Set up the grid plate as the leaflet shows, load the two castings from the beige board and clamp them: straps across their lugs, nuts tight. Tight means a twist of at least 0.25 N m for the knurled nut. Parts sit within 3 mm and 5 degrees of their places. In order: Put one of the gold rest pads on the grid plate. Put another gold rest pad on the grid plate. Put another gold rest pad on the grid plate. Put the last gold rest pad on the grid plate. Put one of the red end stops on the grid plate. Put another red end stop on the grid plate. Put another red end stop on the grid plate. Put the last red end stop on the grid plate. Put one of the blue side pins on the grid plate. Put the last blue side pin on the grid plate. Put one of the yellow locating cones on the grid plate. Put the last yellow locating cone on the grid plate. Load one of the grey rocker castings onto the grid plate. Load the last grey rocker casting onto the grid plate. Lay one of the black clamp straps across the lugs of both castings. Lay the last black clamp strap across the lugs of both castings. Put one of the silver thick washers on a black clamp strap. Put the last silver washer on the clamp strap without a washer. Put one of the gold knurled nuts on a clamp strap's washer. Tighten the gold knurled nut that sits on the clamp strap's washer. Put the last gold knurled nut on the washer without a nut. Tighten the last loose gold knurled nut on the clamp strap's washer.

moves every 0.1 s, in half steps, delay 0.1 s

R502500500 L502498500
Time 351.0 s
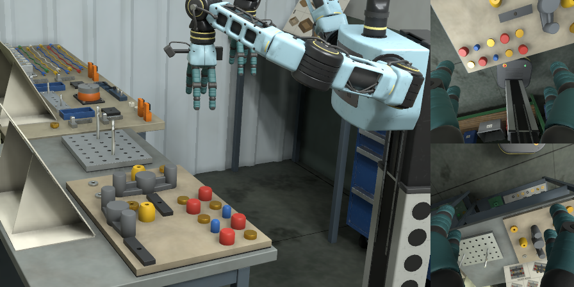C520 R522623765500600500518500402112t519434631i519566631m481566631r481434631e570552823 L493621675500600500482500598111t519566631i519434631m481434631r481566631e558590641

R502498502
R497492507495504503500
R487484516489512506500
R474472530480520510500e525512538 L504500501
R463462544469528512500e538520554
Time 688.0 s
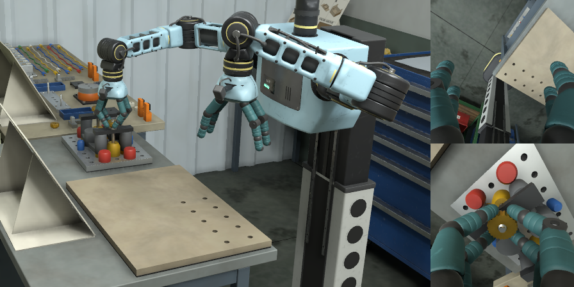C520 R428673769501600500408501539009t519488630i519513631m481516631r481484630e483612822 L512621606500600500411500547111t519566631i519434631m481434631r481566631e584593599

R505496503500646500500
R505496503500646500500
R506498501500646500500
R506496501500646500500
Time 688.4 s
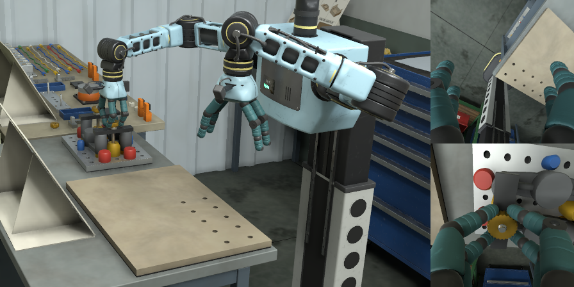C520 R427673769501600500462501593009t520488630i519513630m481516631r481484630e483612822 L512621606500600500411500547111t519566631i519434631m481434631r481566631e584593599

R506496501500646500500
R506496501500646500500
R506496501500646500500
R507496499500646500500
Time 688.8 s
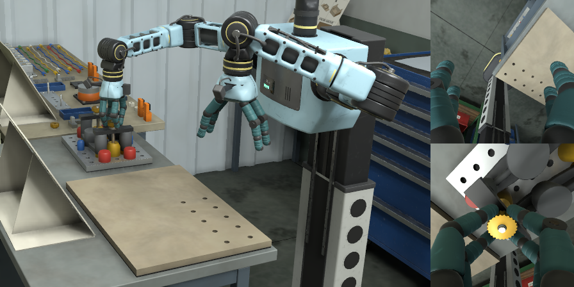C520 R427673770500600499538501592009t520488630i519513630m481516631r481484630e483612823 L512621606500600500411500547111t519566631i519434631m481434631r481566631e584593599

R505496498500646500500
R505498498500646500500
R505496498500646500500t499512495i501479490m501477489r501523489
R505496498500646500500
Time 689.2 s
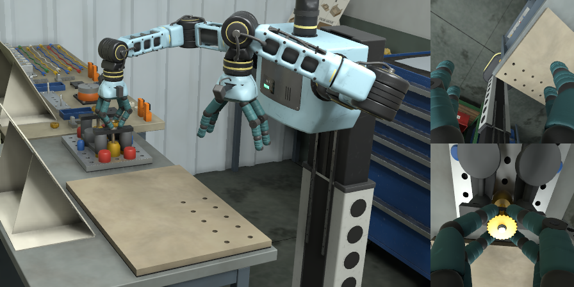C520 R428673770500600499592500539008t520488630i519513630m481516631r481484630e484612823 L512621606500600500411500547111t519566631i519434631m481434631r481566631e584593599

R505496498500646500500
R504498497500646500500
R504498497500648500500
R503498499500648500500e493496496
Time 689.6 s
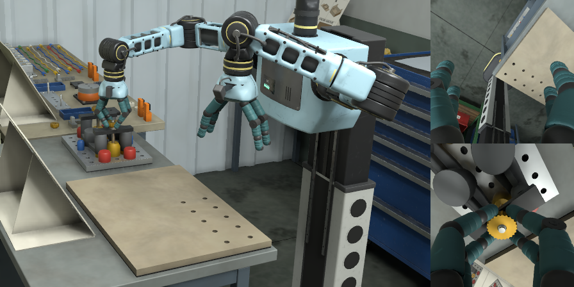C520 R428673770499600500593501464009t519488630i519512630m481516630r481485630e484612823 L512621606500600500411500547111t519566631i519434631m481434631r481566631e584593599

R503498499500650500500t499514494i500479489r500521490
R503496499498650499500
R503496499498644499500
R502496501500608500500
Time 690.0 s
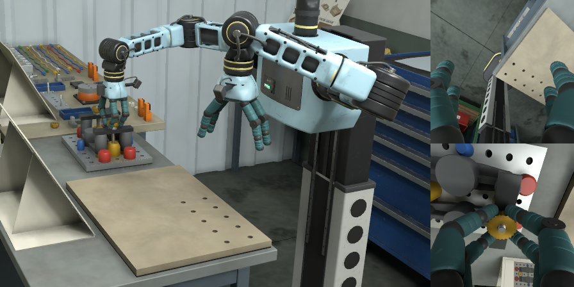C520 R428673770500600500542500409005t520489630i519510630m481516631r481484631e483612823 L512621606500600500411500547111t519566631i519434631m481434631r481566631e584593599

R500496500500566500500
hold
hold
hold
